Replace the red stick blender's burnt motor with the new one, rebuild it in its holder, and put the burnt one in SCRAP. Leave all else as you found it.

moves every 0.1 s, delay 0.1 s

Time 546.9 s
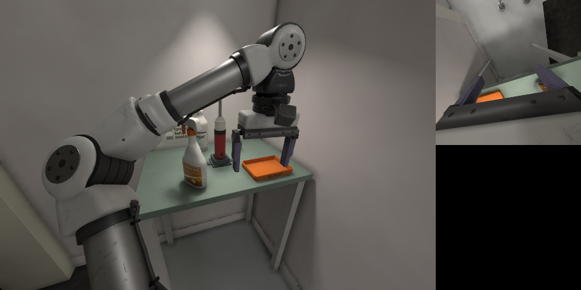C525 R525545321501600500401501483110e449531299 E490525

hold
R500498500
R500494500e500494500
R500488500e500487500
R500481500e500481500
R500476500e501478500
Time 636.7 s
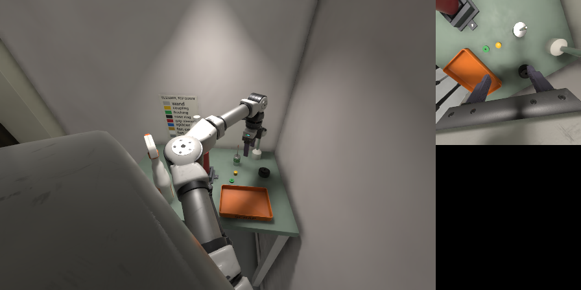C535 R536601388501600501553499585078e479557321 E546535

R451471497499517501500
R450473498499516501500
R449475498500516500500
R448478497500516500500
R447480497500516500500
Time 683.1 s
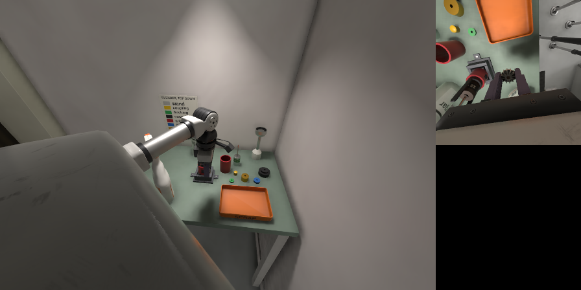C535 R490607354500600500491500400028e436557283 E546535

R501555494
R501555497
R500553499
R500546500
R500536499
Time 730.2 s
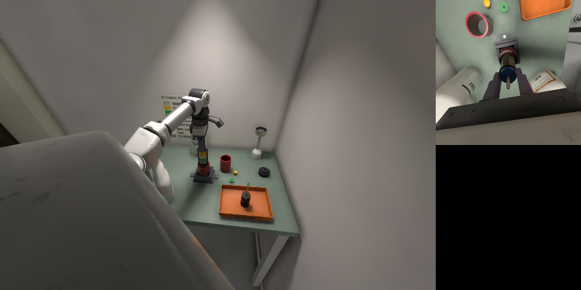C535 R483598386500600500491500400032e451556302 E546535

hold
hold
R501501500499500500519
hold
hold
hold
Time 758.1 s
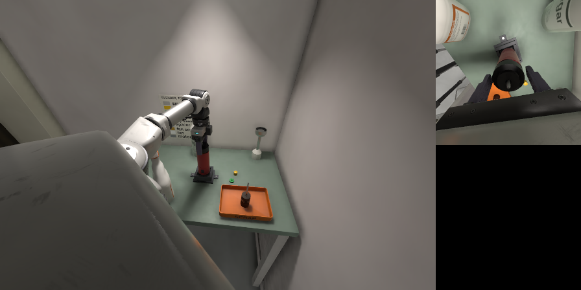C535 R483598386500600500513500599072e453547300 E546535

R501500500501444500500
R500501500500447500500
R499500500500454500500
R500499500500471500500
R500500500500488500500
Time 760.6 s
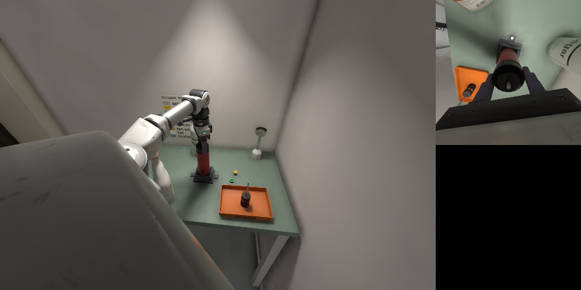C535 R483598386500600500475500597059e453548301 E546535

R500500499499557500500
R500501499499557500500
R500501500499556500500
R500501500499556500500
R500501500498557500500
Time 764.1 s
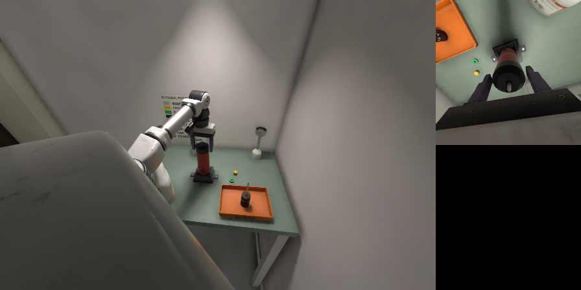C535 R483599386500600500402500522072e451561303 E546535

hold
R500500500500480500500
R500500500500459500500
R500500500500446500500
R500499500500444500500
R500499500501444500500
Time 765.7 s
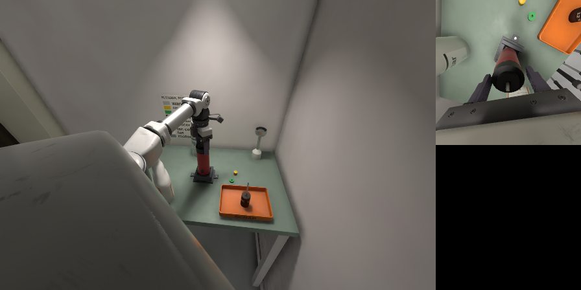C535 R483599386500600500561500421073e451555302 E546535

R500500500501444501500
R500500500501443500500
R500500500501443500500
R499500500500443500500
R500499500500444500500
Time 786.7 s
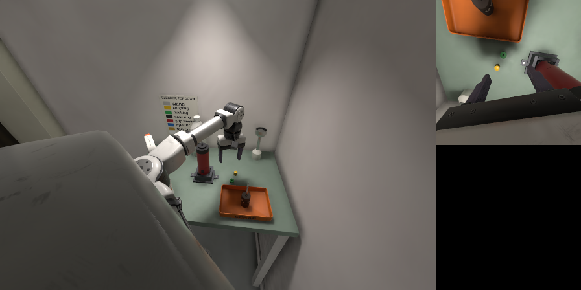C535 R515610378500600500403500478078e457564310 E546535

R508531498500520499500
R506532498500521499500
R505532499500521500500
R503532499500520500500
R502529499500518500500
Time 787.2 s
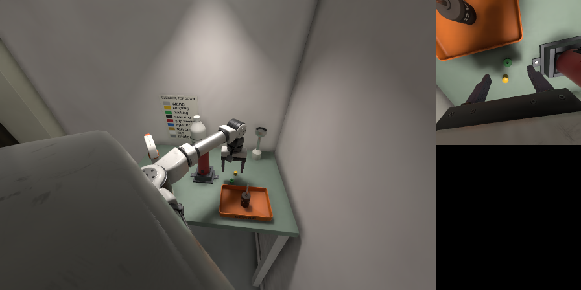C535 R519626377500600500401500514078e457573311 E546535

R501526499500516500500
R501515500500510500500
R500506500
hold
hold
hold
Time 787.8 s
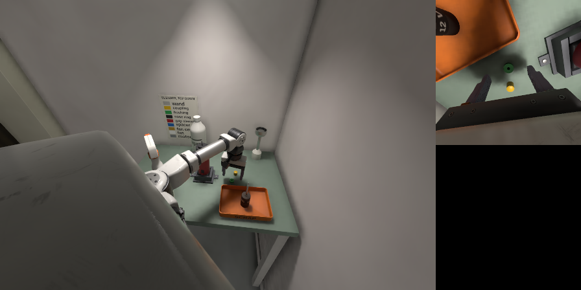C535 R519635377500600500405500532078e457578311 E546535

R500509500500500500465
R500519499
R500522499
R500517500
R500509500
hold
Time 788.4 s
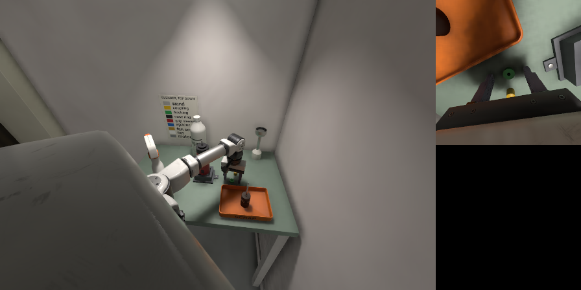C535 R519642377500600500405500532057e457582311 E546535

hold
hold
hold
R500500500500500500478
hold
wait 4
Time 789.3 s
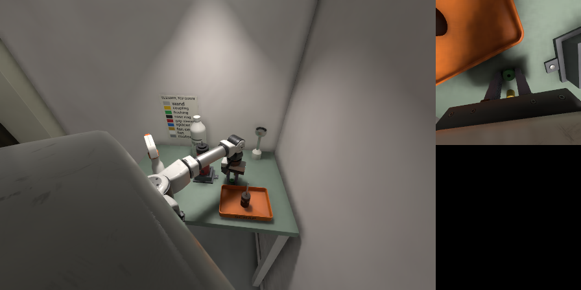C535 R519643377500600500405500532024e457582311 E546535

hold
hold
R500500500500500500496
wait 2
R500488500500496500504
R500476500500492500500
R499466501500488500500
R498465500500484500500
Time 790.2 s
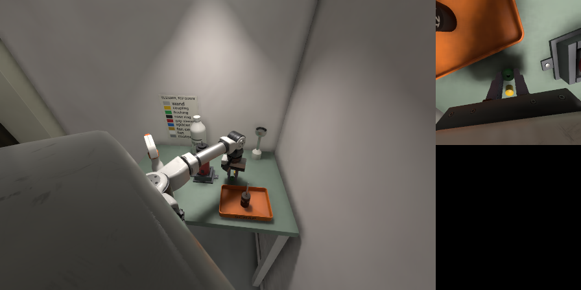C535 R519637377500600500403500525024e457580311 E546535

R497463501500481500500
R496464501500480500500
R495463502500481500500
R494464502500481500500
R493464502500481500500
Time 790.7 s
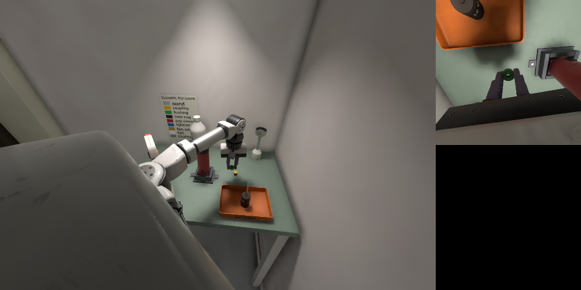C535 R517618378500600500400500492024e457570311 E546535

R492465502500481500500
R489465502500481500500
R488466503500480500500
R485466504500480500500
R484468504500481501500
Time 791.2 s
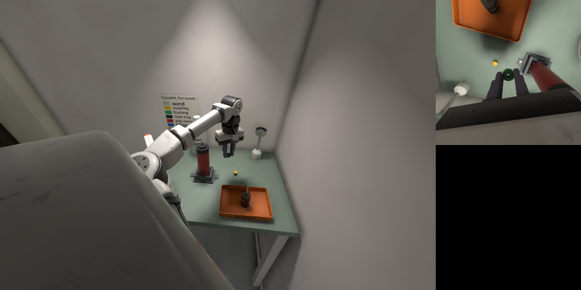C535 R512601379500600500409500459024e457560309 E546535

R481469504500481501500
R479471505500481500500
R476473506500481500500
R474476507501481500500
R471480507501481500500
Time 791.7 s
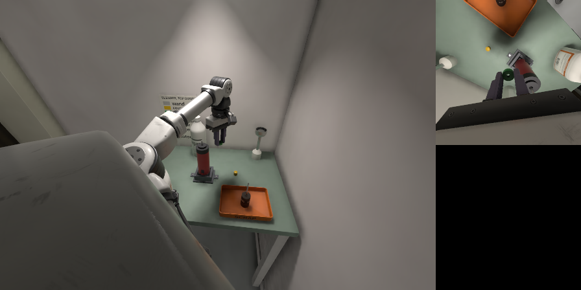C535 R501586381500600500428500431024e458552306 E546535

R468484507500481500500
R466492508500481500500
R467499508500481501500
R474509506500483501500
R483515504500486501500
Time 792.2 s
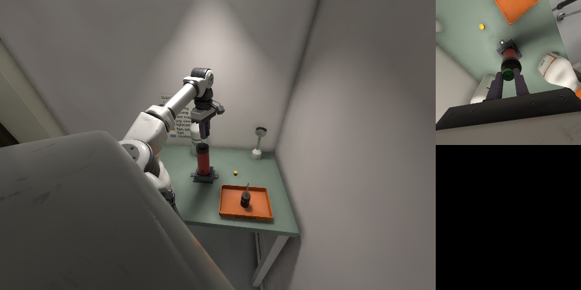C535 R485581385500600500455500411024e456549304 E546535

R492512502500492500500
R498505501
hold
hold
R501504499
R501509499
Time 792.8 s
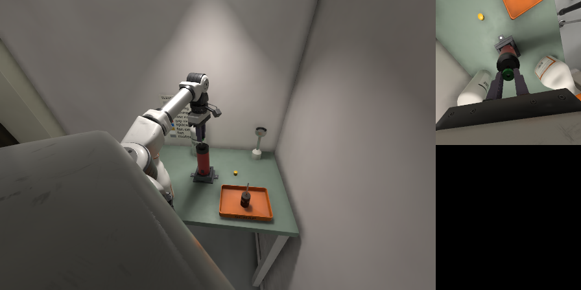C535 R482585386500600500464500407024e455550303 E546535

R501513499
R500514500
R500513500
R500511500
R500507500
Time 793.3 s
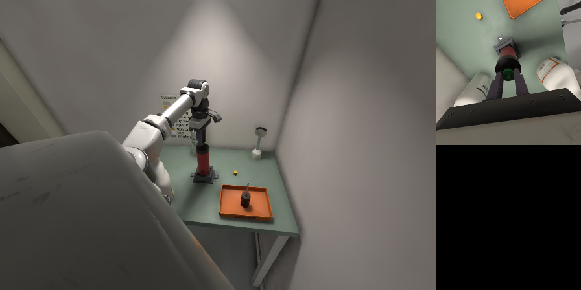C535 R483590386500600500463500407024e453553303 E546535

hold
hold
R500501500500500500520
hold
hold
hold
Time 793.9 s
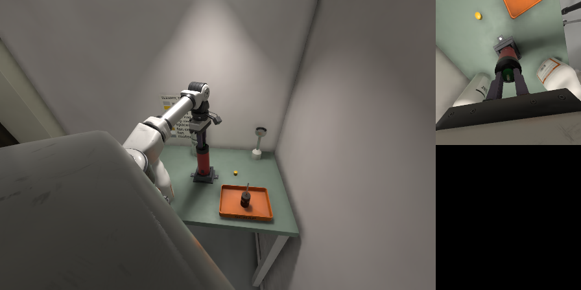C535 R483592386500600500463500407028e453554303 E546535

hold
hold
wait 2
R500487500
R501475500500499500500
R507469501500494500500
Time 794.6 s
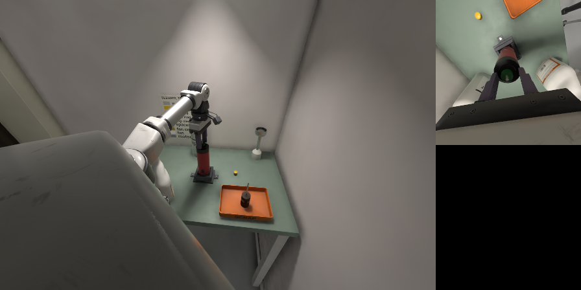C535 R483591386500600500463500407044e453553303 E546535

R516476501500489500500
R528491502500485500500
R535506503501483500500
R539519503500482500500
R537526503500481500500
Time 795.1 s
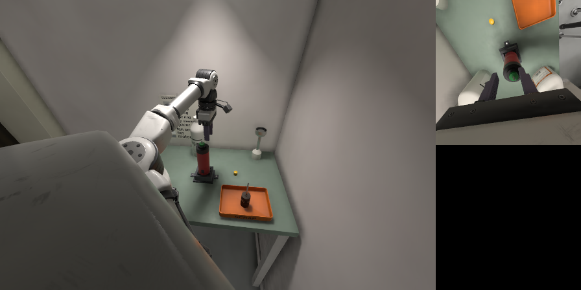C535 R493582386500600500482500402044e459549306 E546535

R535531503500481500500
R533533503501481500500
R531535502500481500500
R528536502500481500500
R525538502500481500500
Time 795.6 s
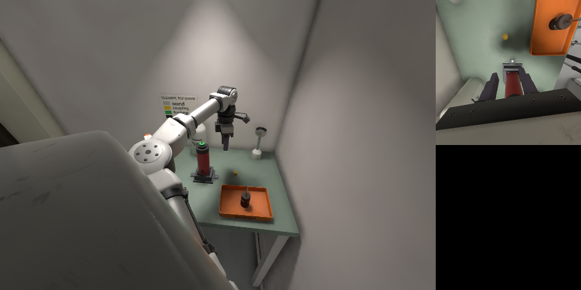C535 R510598388500600500515500401044e463554311 E546535

R523540501501481500500
R520541501501481500500
R517542501501481500500
R514543501500481500500
R511543501500481500500e503524506
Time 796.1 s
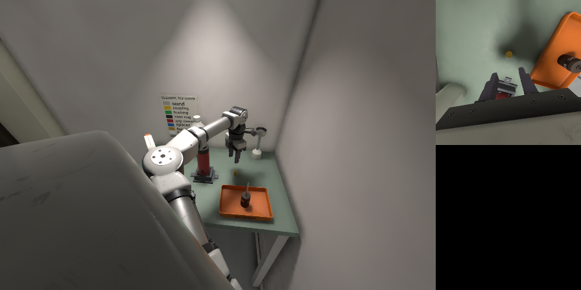C535 R522618388500600500547500412044e467562316 E546535

R507537501500484499500e501522504
R503529500501488499500
R500516500501493500500
hold
hold
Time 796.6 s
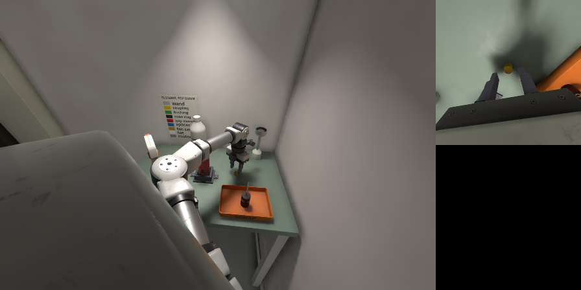C535 R525635388500600500568500426044e468570318 E546535

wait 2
R500509500500501500495
R501517500
R501520500
R501515501
R500509500
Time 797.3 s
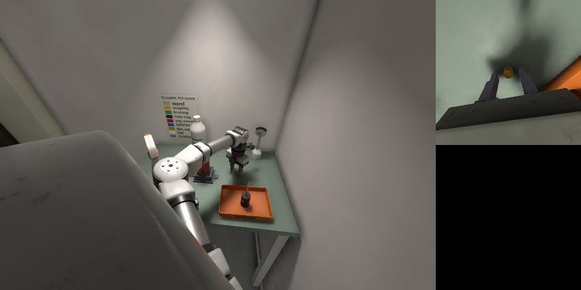C535 R525640389500600500567500426043e468573318 E546535

hold
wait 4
R500500500500500500473
hold
hold
hold
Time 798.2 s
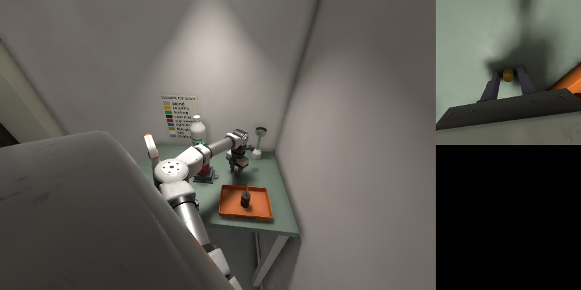C535 R525642389500600500567500426039e468574318 E546535

hold
hold
hold
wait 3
R500487500500499500500
R499473500500498500500
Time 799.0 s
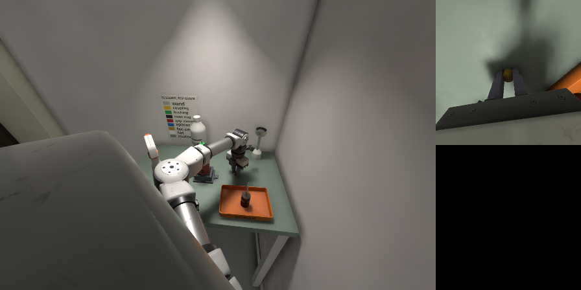C535 R525642389500600500567500426020e468574318 E546535

R497457500500497500500
R494450500499496500500
R491446500500496500500
R487447499500495500500
R483448499500495500500
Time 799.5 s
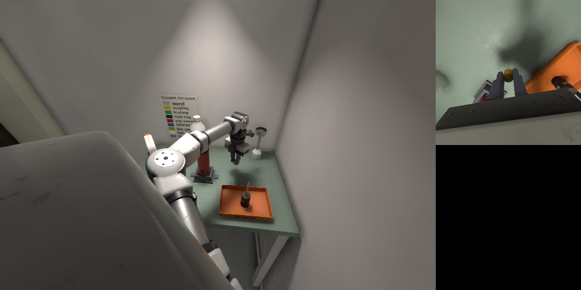C535 R522619389500600500572500430020e467564317 E546535

R479449499499495500500
R475451499500496500500
R471453498500496500500
R467456497500495500500
R464458497500495500500
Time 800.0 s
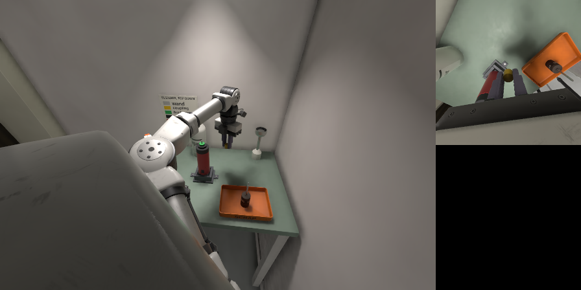C535 R510594388500600500577500436020e464552311 E546535

R459464497500495500500
R456470497499496501500
R456482497499496501500
R461495498500497500500
R473508499500497500500
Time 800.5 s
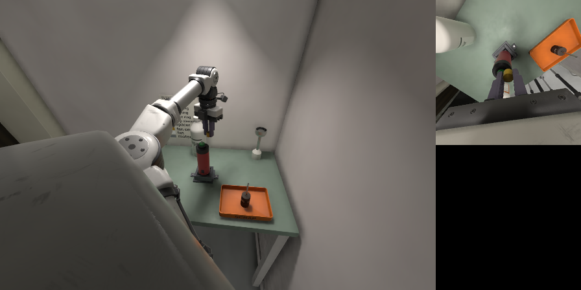C535 R489579386500600500582500443020e460544305 E546535

R485516499
R495514499
R498507500500499500500
R500500500
hold
